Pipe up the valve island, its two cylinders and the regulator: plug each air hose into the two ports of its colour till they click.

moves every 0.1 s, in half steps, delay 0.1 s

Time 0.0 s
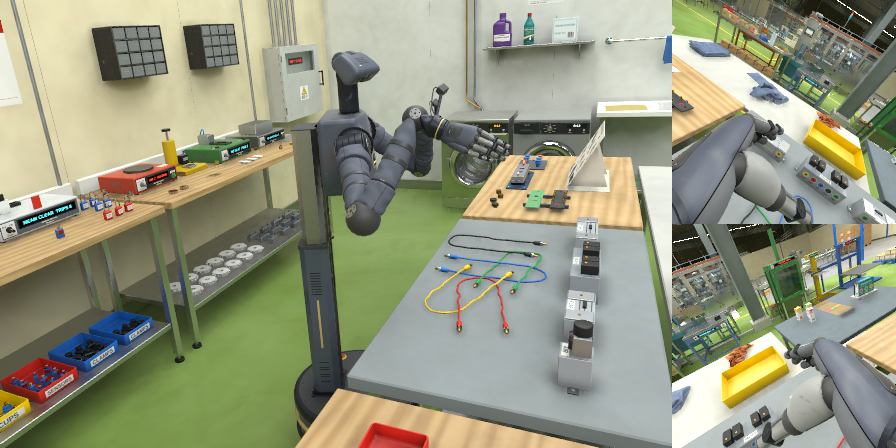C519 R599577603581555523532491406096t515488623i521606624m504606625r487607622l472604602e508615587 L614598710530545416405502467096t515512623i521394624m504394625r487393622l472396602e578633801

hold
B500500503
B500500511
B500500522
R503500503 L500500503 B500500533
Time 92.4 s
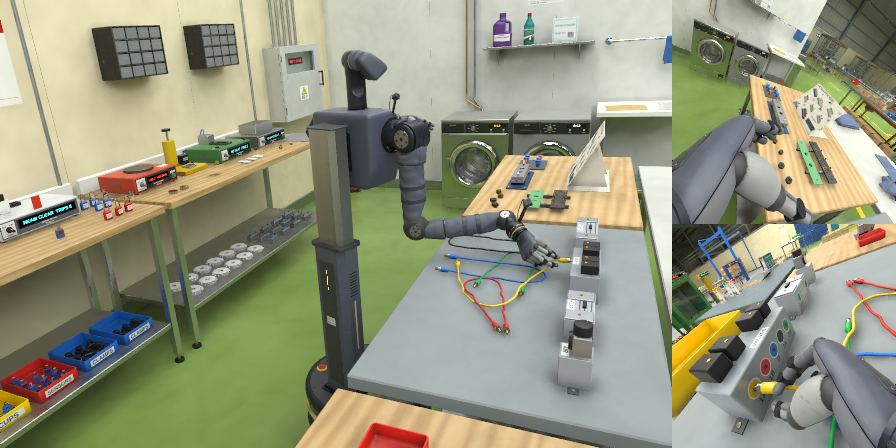C519 R663682645578550462457500410012t510527624i521543619m504567626r491540566l479539560e559667704 L591598817584545468464502407096t515512623i521394624m504394625r487393622l472396602e499633848

R501500501i499508503
Ri499508503
Ri499507503
R501502499i500504503
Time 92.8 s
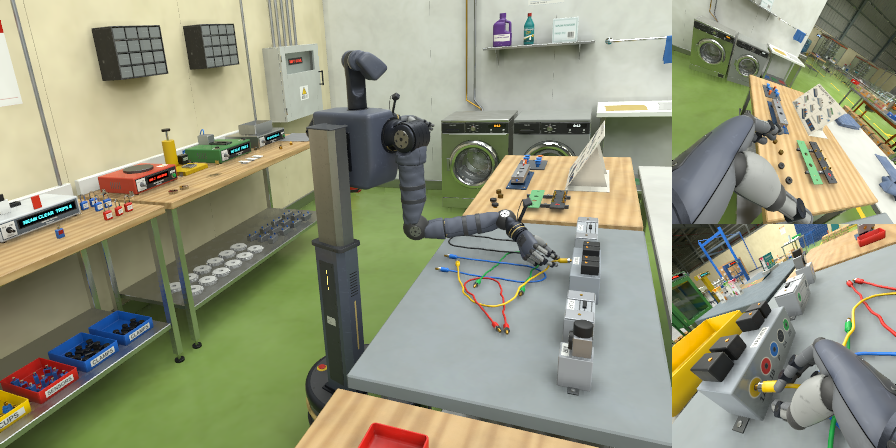C519 R663681646578550463457500410015t510527624i520548620m504567626r491540566l479539560e559667704 L591598817584545469464502407096t515512623i521394624m504394625r487393622l472396602e499633848

Ri501501502
Ri502498501
Ri502496499
Ri501496498
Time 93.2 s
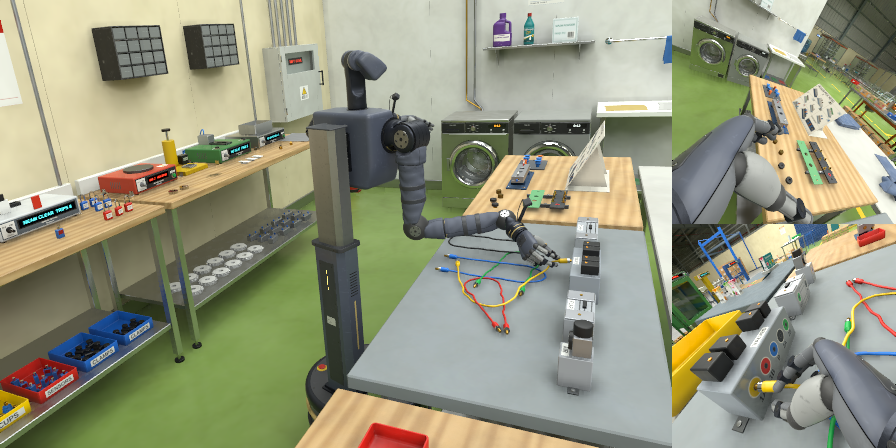C519 R663682646578550462457500410014t510527624i521546621m504567626r491540566l479539560e559667704 L591598817584545469464502407096t515512623i521394624m504394625r487393622l472396602e499633848

Ri500497498
Ri499500498
Ri499502500
Ri499503501
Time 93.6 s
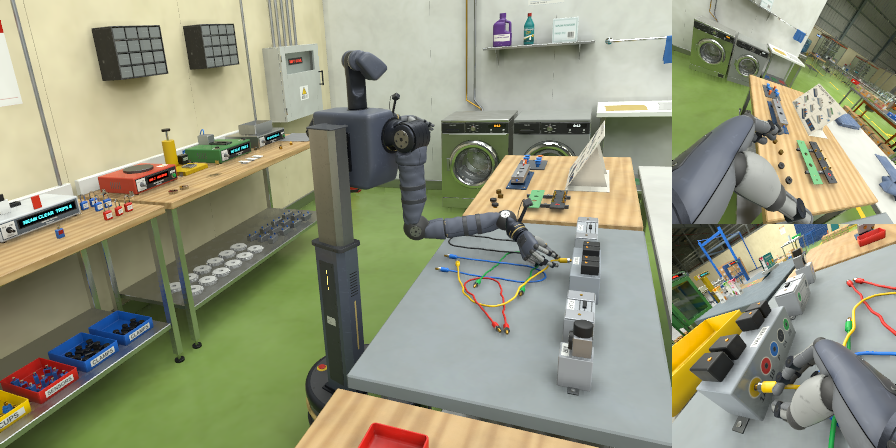C519 R664682645578550462457500410012t510527624i521542618m504567626r491540566l479539560e560667704 L591598817584545469464502407096t515512623i521394624m504394625r487393622l472396602e499634848

R500498500t501500500
R501488501i500504503
R503482503i500505503
R500486503i500502501
Rt500501500i500499499
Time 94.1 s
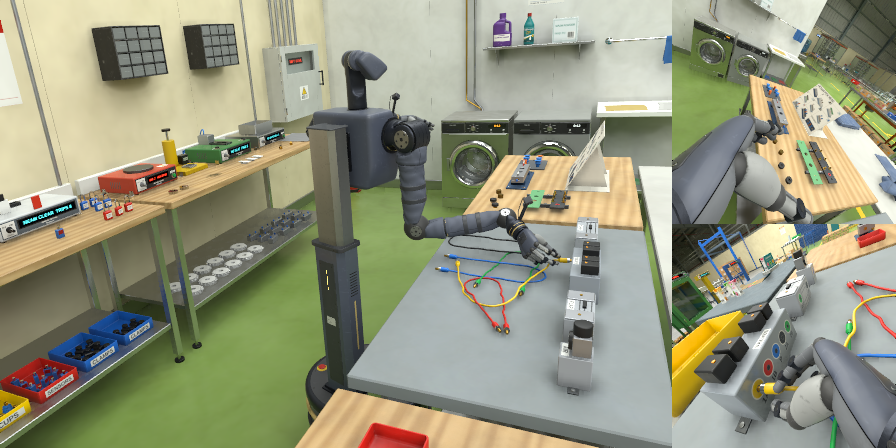C519 R664680646578550462457500410015t511527624i520547621m504567626r491540566l479539560e560667705 L591598817584545469464502407096t515512623i521394624m504394625r487393622l472396602e499633848

hold
Ri500498499
Rt504500500i503519505m503498500
hold
Rt503500500i503516504
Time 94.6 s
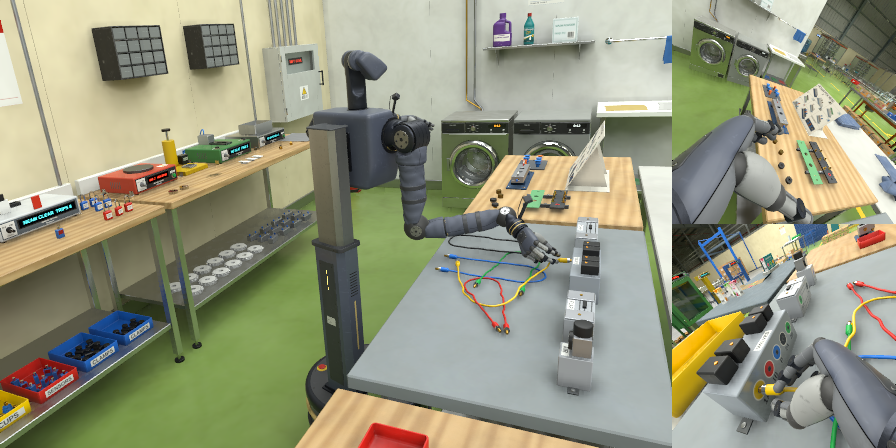C519 R664679646578550462457500410015t512528624i521549621m504567626r491540566l479539560e560667705 L591598817584545469464502407096t515512623i521394624m504394625r487393622l472396602e499633848

hold
hold
hold
R500500500499502499500
R497502503495506488500e491500487
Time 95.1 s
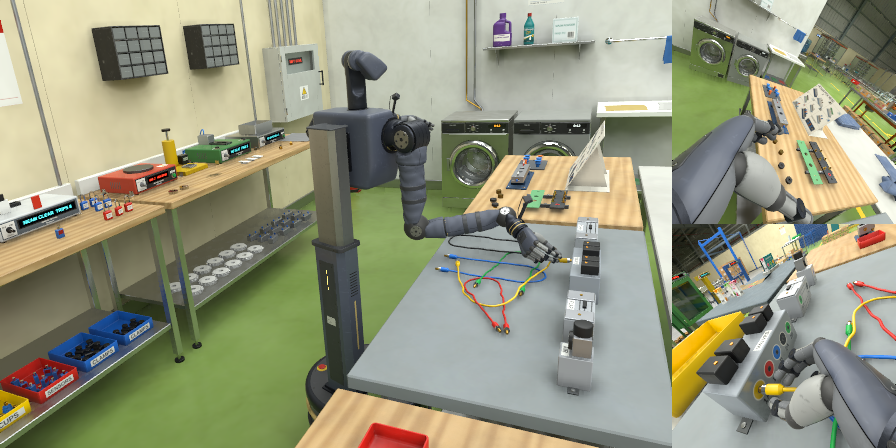C519 R664679646578550462457500410022t515528624i524565625m507565625r491540566l479539560e560667705 L591598817584545469464502407096t515512623i521394624m504394625r487393622l472396602e499633848

R493504507489508480500e482500475
R490504507488510476500e484500474
R491504505487510477500e492498477
R494502503492506486500e496498484
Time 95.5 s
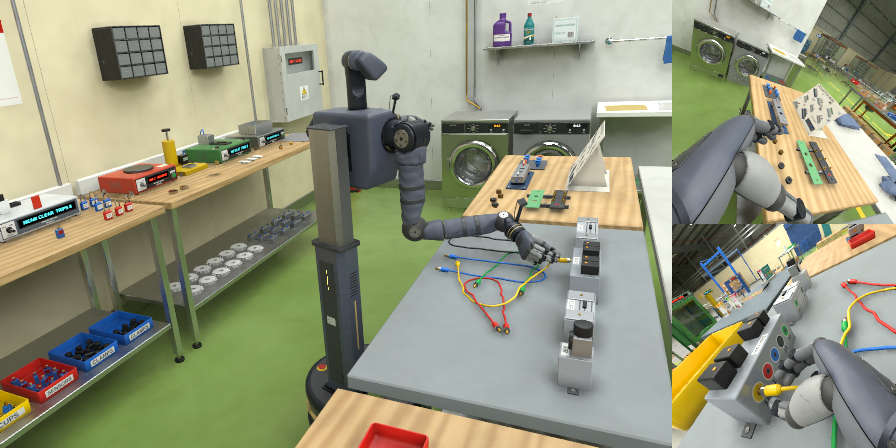C519 R663679647581537455452500412022t515528624i524565625m507565625r491540566l479539560e557667701 L591598817584545469464502407096t515512623i521394624m504394625r487393622l472396602e499634848

R499502501
R500510500
R500516500
R500512500
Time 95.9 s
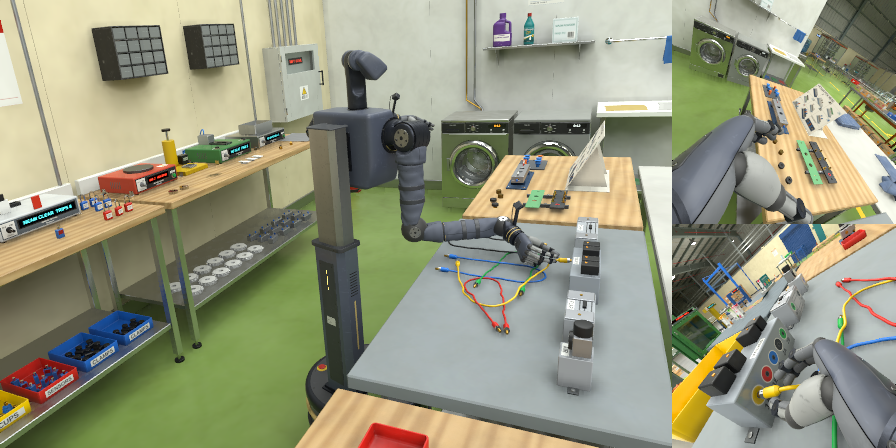C519 R662680647582530452449500414022t515528624i524565625m507565626r491540566l479539560e557667699 L591598817584545468464502407096t515512623i521394624m504394625r487393622l472396602e499633848

hold
hold
Rt500502500m500499500
R497500497t500506500i500496500m500494500
R495500494
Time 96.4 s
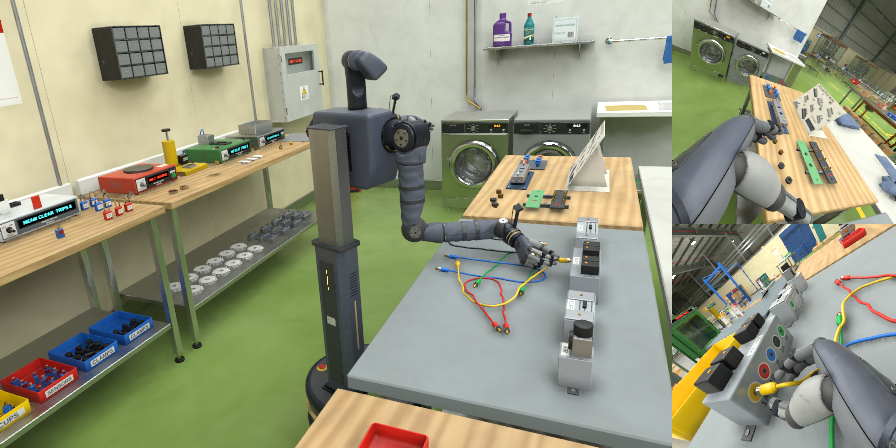C519 R662682647582531452449500414022t515528624i524565625m507565626r491540566l479539560e557667699 L591598817584545469464502407096t515512623i521394624m504394625r487393622l472396602e499633848

Rt500505500i500495500m500494500
Rt500505500i500495500m500494500
Rt500504500i500495500m500494500
Rt500505500i500495500m500494500
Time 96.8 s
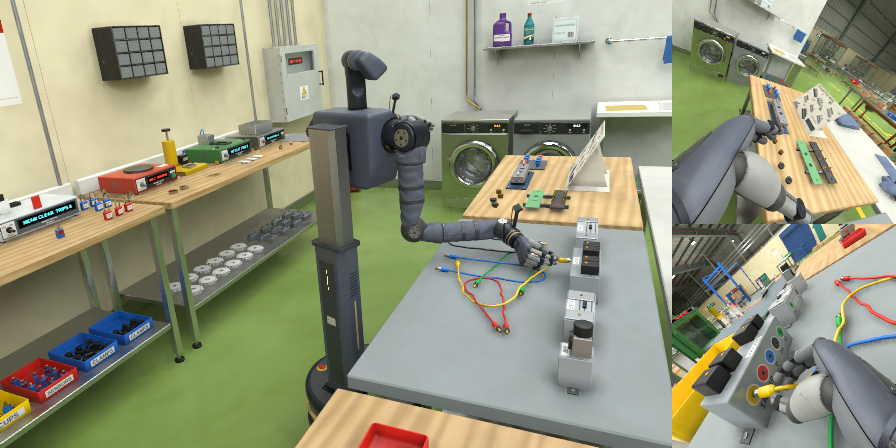C519 R661682646582531452449500414009t515535625i524560625m507558626r491540566l479539560e556667699 L591598817584545469464502407096t515512623i521394624m504394625r487393622l472396602e499633848

Rt500505500i500495500m500494499
Rt500505500i500495500m500493499
Rt500507500i500495500m499492499
Rt500504499i500494499m499497498
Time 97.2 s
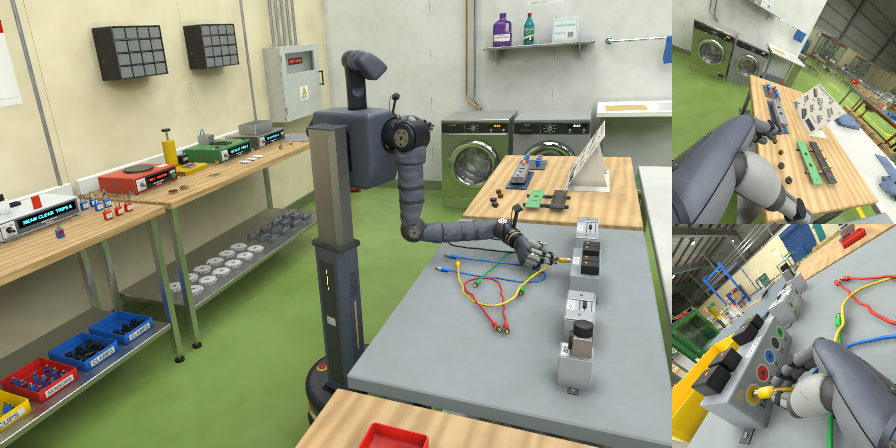C519 R661682646582531452449500414001t515538625i524554626m507554627r491540566l479539560e556667699 L591598817584545469464502407096t515512623i521394624m504394625r487393622l472396602e499633848

R501500499t500503499i500494499
R503500497t502519493i498493497m499487494
R507498496t506541478i495484492m497476487r499501498l500500498
R513498496t510556457i492476484m495467477r500500497
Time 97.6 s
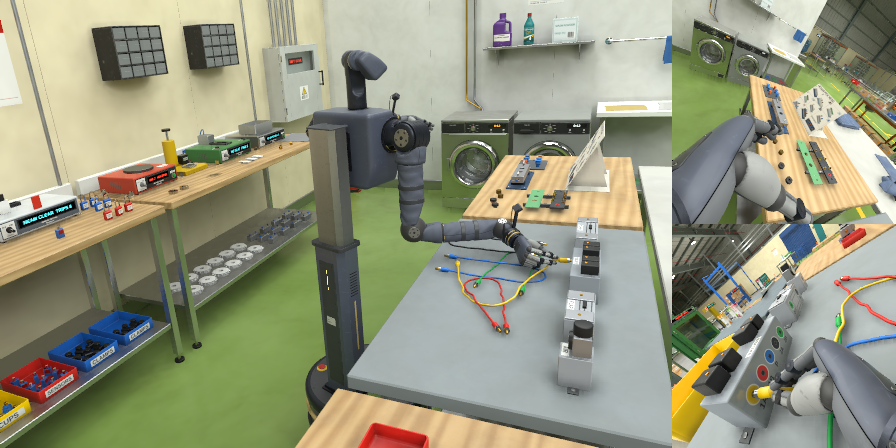C519 R661682646582531452449500414000t514539625i524547625m507554627r491540566l479539560e556667699 L591598817584545469464502407096t515512623i521394624m504394625r487393622l472396602e499633848

R517498495t512559452i492475483m494466475l500500497
R523498492r500500497
R527498491i493478485r500500497l501500498
R533498488l501501498
